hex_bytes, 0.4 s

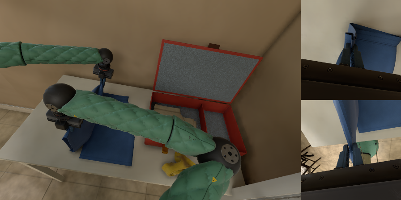R -268 545 272, -20 98 2, 97 20 -11, 10. L -238 653 670, -20 98 2, 97 20 -11, 5. Base. Camera 799, 9 76 64, 99 -12 0

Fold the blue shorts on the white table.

7F290580E84C7ED803F2180189880384C7FF7FDFFF800800800
